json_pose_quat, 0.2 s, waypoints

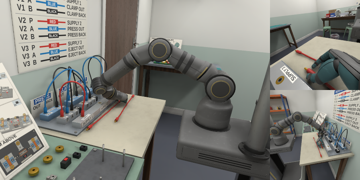R 506 -143 13, 30 -71 -64, -95 -30 -11, 10, tips 13 24 105, 13 55 106, 6 37 62. Base. Camera 173 791 402, 25 -92 -31, -96 -29 7
{"arm": {"position": [0.506, -0.143, 0.013], "rotation": [0.210, 0.715, -0.555, 0.369], "gripper": 0.010, "thumb": [0.013, 0.024, 0.105], "index": [0.013, 0.055, 0.106], "middle": [0.006, 0.037, 0.062]}, "base": [0.000, 0.000, 0.000]}

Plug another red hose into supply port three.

{"arm": {"position": [0.496, -0.142, 0.010], "rotation": [0.262, 0.695, -0.582, 0.332], "thumb": [0.013, 0.023, 0.104], "middle": [0.006, 0.036, 0.062]}}
